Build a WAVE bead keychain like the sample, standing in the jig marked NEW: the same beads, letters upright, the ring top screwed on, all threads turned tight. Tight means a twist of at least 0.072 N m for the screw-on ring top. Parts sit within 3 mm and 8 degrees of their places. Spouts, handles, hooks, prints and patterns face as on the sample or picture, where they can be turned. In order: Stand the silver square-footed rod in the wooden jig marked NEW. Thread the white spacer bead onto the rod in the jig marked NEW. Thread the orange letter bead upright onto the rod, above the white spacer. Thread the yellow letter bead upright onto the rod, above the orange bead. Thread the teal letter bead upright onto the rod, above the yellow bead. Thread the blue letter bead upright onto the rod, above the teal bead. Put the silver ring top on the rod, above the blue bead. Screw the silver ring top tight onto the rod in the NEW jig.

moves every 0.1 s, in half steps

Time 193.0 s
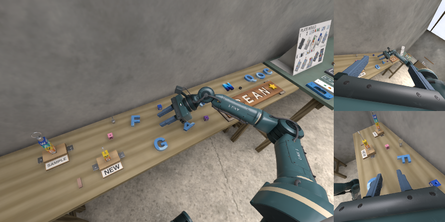C550 R503642348422560481477501597040e613613321 L446577251551507586581462455110e423636162

R587502574501524498500
R587502574499524498500
R587504574499524496500
R587504574501524496500
R587504572501524498500
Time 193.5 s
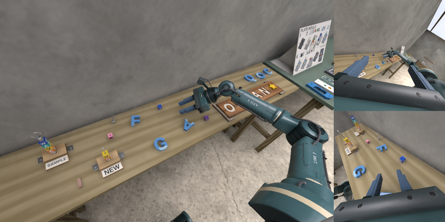C550 R528643369421562500501501600040e624607315 L446577251551507586581462455110e423636162

R585504571501524498500
R585504571501524498500
R583504571501524498500
R583506571499524498500
R583508571499524498500
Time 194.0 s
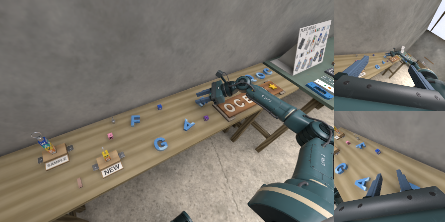C550 R550645387424563516522501598040e628604312 L446577251551507586581462455110e423636162

R581506570501524498500
R580506568501524496500
R578508567501522496500e486504511
R576510566501522498500e481508513
R569516562501524498500e481508515
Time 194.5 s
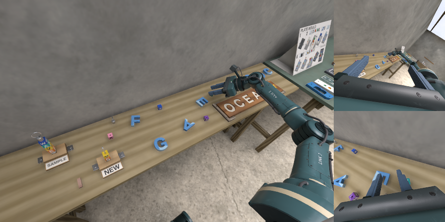C550 R571646405430564531541500591040e625605314 L446577251551507586581462455110e423636162

R557526553499524498500
R532528534501518498500
R506528514501510498500
R497516503
hold
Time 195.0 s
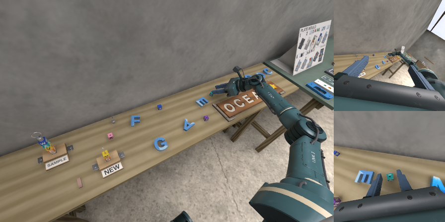C550 R578653413436566540553500585040e622608317 L446577251551507586581462455110e423636162

R498500499
hold
hold
hold
R495510503500498500494
R490518505500496500500
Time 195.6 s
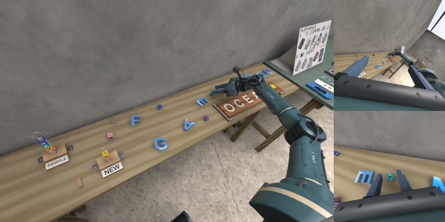C550 R578653413436566540553500585035e622608317 L446577251551507586581462455110e423636162

R486526504500494500500
R489526503500494500500
R493524502
R498518501
hold
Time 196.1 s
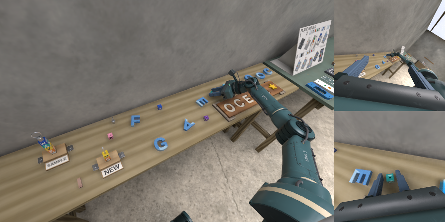C550 R576659414434565537549500587034e617612319 L446577251551507586581462455110e423636162

hold
hold
R502500501500500500477
hold
hold
hold
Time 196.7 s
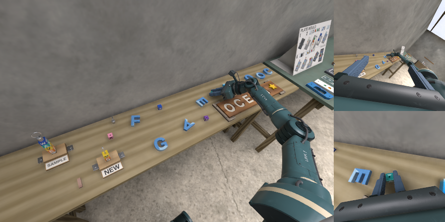C550 R576660414434565537549500587021e617612319 L446577251551507586581462455110e423636162

hold
hold
R500500500500500500491
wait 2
R498482499500496500500
R493460494500492500500
R472446475500486500500
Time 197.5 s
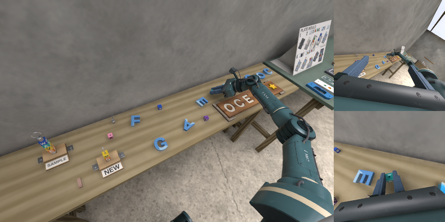C550 R575654413433565535546500589019e617611319 L446577251551507586581462455110e423636162

R445444452500480500500
R423454437500476500500
R413464428500476500500
R410474425500478500500
R410474425500478500500
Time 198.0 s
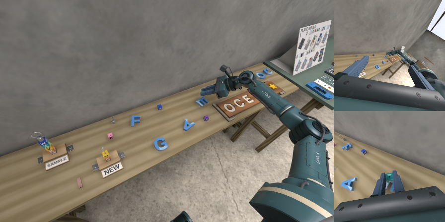C550 R556645398428566523530499595019e624606315 L446577251551507586581462455110e423636162

R410478425500478500500
R410478425499478502500
R410478425499478502500
R410478425500478500500
R410480425500480500500
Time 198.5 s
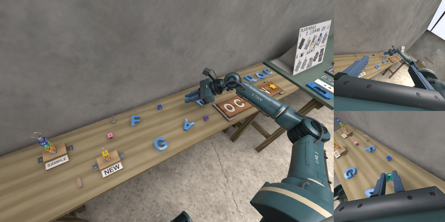C550 R531638376425566507509499600019e623606316 L446577251551507586581462455110e423636162

R410482425498480499500
R410482425498478499500
R410482425500478500500
R411482426499480502500e457506525
R413482426500480500500e451508525
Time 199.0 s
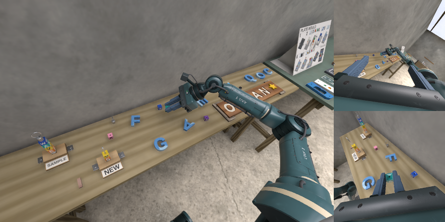C550 R507634357425566493491500600019e614609322 L446577251551507586581462455110e423636162

R413482426500480500500e442510527
R413484426500480500500
R415484429500480500500
R415484429500480500500
R415484429500480500500
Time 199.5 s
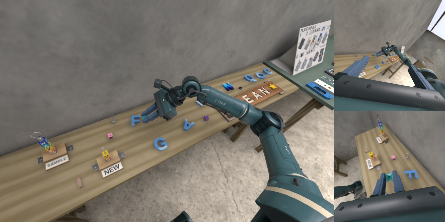C550 R485629338428566479473500596019e597612328 L446577251551507586581462455110e423636162

R417484429499480502500
R418484432499482502500
R420486432500482500500
R420484432500482500500
R422484433500482500500
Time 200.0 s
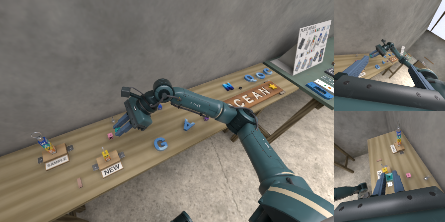C550 R464625320432566467457500590019e575612331 L446577251551507586581462455110e423636162

R425486436500482500500
R432488442500484500500
R452498459500488500500
R473504477500492500500
R490506491
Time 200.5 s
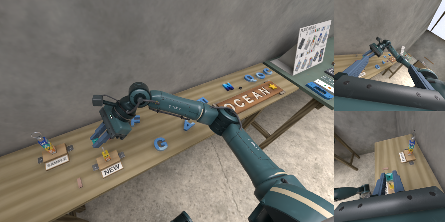C550 R451624309436566460447500585019e558611329 L446577251551507586581462455110e423636162

R497502497499498502500
hold
hold
R502500501
hold
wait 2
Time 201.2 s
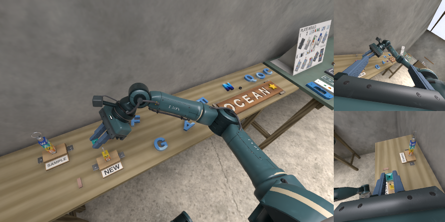C550 R451624309436565459446500584019e558611329 L446577251551507586581462455110e423636162

R508504500
R516508503
R518514503
R512516502
R506518500
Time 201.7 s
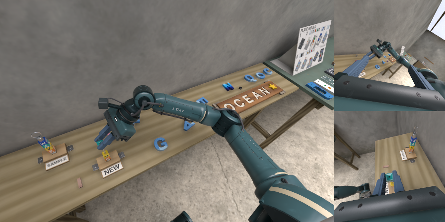C550 R454627309436565459446500584019e561613329 L446577251551507586581462455110e423636162

R502518501
R499516502
R500514500
R500508500
R500504500
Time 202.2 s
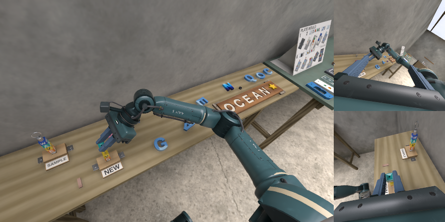C550 R454630309436565459446500584019e562615329 L446577251551507586581462455110e423636162

hold
hold
R500514500
R500528500
R499540502
R499544502
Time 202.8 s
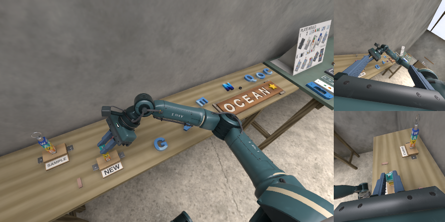C550 R454637309436565459446500584019e562617329 L446577251551507586581462455110e423636162

R500538500
R500524500501500498521
R500510500
hold
hold
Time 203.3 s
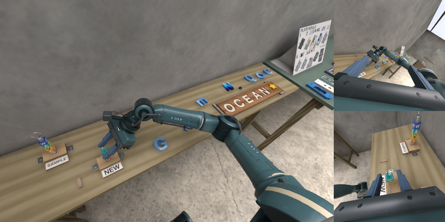C550 R454641309437566459446500584040e563620328 L446577251551507586581462455110e423636162

hold
hold
R516496509
R531492522499502502500
R550490542499512502500
R556492556500522500500
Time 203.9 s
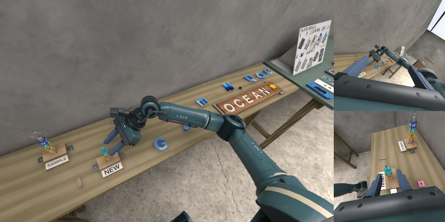C550 R458640312436565460447500585040e569619329 L446577251551507586581462455110e423636162

R554496564500532500500e575484508
R544500561500536500500
R539504559500538500500
R535506556500538500500
R535506556500538500500
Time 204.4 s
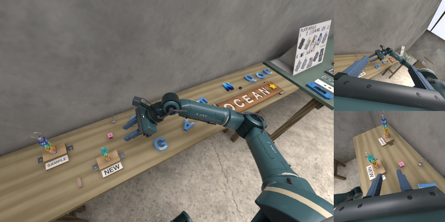C550 R472640329426565484478500598040e586616330 L446577251551507586581462455110e423636162

R535504556500538500500
R533504556499538502500
R532506553499538502500
R534508554500538500500
R534506554500538500500
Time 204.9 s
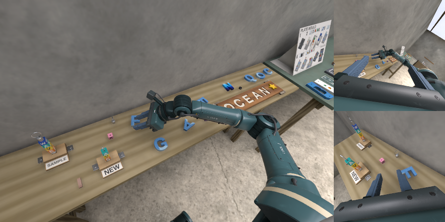C550 R480641344425565510513500599040e596615328 L446577251551507586581462455110e423636162

R533506556500538500500
R532506553500538500500
R532508553500538500500
R534508554500538500500
R535506552500538500500
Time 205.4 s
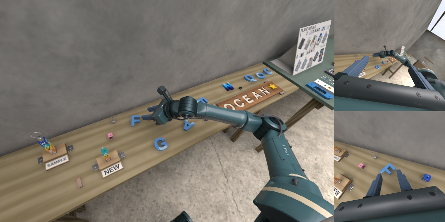C550 R489643358432565534545500589040e600615326 L446577251551507586581462455110e423636162

R535506552500538500500
R535508550500538500500
R535510550500538500500
R533510550502538501500
R531512549502538501500
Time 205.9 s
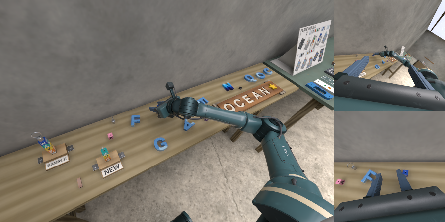C550 R498645371448564556573500569040e600617326 L446577251551507586581462455110e423636162

R530514546500538500500e487506502
R529516544500538500500e484504504
R519522535500536500500
R510528524500532500500
R502526513500522500500
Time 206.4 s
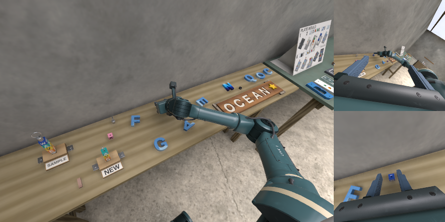C550 R504650381468564569591500542040e595620327 L446577251551507586581462455110e423636162

R502518507500514500500
R501508504
hold
R498500499
hold
hold
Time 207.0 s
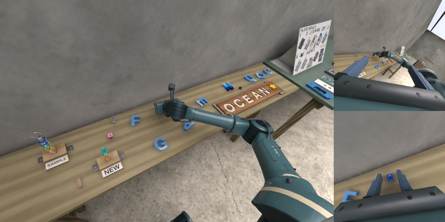C550 R504653382472564571593500536040e593622327 L446577251551507586581462455110e423636162

hold
R497508503500496500494
R494516507500492500500
R495526509500492500500
R496528507500492500500
R496524505
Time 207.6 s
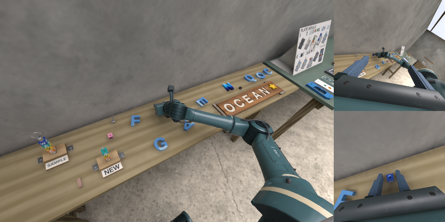C550 R503657383468564570591500541034e593623326 L446577251551507586581462455110e423636162

R498518501
hold
hold
hold
R500500500500500500477
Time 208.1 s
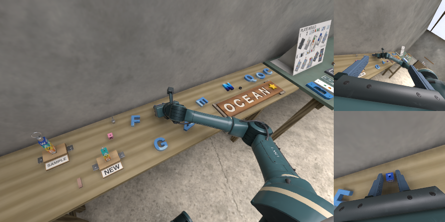C550 R502660383468564569591500542034e593624326 L446577251551507586581462455110e423636162

hold
hold
hold
hold
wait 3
R500488500500494500500
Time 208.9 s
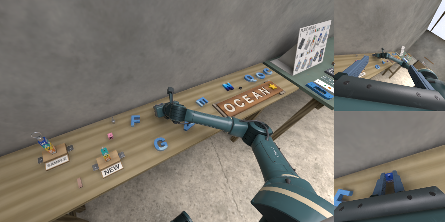C550 R502660383468564569591500542019e593624326 L446577251551507586581462455110e423636162

R497472497500486500500
R490454491500476500500
R484448483500468500500
R474450469500462500500
R465460456500462500500
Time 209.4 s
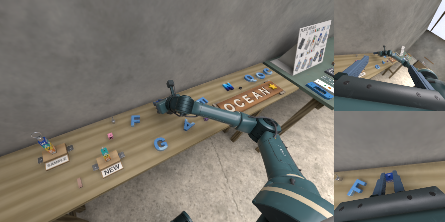C550 R498648379451564559577500564019e597618326 L446577251551507586581462455110e423636162

R458466446500462500500
R457470441500462500500
R456472439500462500500e496484505
R454476438500462500500e494484507
R454476438500462500500
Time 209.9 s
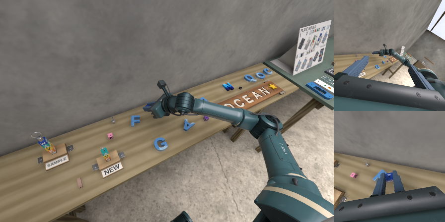C550 R487641363434564539551500586019e597614328 L446577251551507586581462455110e423636162

R454476436500462500500
R455476434500462500500
R453476434500462500500
R453478434500462500500
R455478434500462500500
